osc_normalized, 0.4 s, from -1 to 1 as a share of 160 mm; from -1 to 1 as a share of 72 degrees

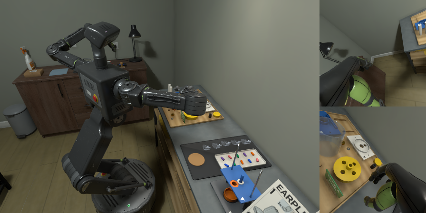R 456 -303 117, 0 1 -100, 100 -10 0, 40, tips 15 20 125, 24 74 126, 6 74 125, -10 40 66, -21 39 60. L 313 483 384, 0 0 -100, -100 0 0, 96, tips 15 12 123, 21 -106 124, 4 -106 125, -13 -107 122, -28 -104 102. Base. Camera -376 -891 815, 56 62 -55, 73 -68 -3

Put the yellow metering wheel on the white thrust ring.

[0.316, 0.349, -0.106, -0.005, 0.005, 0.001, 0.18, 0.000, 0.000, 0.000, 0.000, 0.000, 0.000, 0.000, 0.000, 0.000, 0.000, 0.000, 0.000, 0.000, 0.000, 0.000, 0.004, 0.005, -0.003, 0.000, 0.000, 0.000, -1.00, 0.000, 0.000, 0.000, 0.000, 0.000, 0.000, 0.000, 0.000, 0.000, 0.000, 0.000, 0.000, 0.000, 0.000, 0.000, 0.000, 0.000, 0.000]
